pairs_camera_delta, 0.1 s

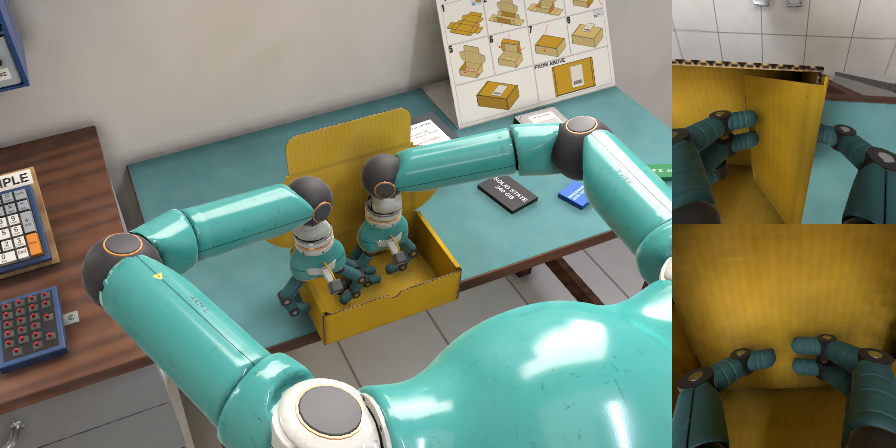R 83 95 1283, 3 73 69, -93 28 -25, 14, tips 0 -16 126, 12 15 127, -12 15 127. L -20 135 1192, 8 72 69, -93 31 -21, 49, tips 0 33 130, 12 -33 131, -12 -32 130. Base. Camera 952, -4 -73 -69

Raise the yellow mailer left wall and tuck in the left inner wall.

R: position x=+3 y=+8 z=+8 rotation rx=-0.3 ry=+0.5 rz=-0.4 grip=+6 thumb thumb_x=+0 thumb_y=-3 thumb_z=+3 index index_x=+0 index_y=+3 index_z=+3 middle middle_x=+0 middle_y=+3 middle_z=+3 | L: position x=-1 y=+14 z=+14 rotation rx=-1.0 ry=-1.8 rz=+2.0 grip=-3 thumb thumb_x=+0 thumb_y=-4 thumb_z=+0 index index_x=+0 index_y=+0 index_z=+1 middle middle_x=+0 middle_y=+0 middle_z=+1 | base forward=+0 left=+0 turn_left=+0.0
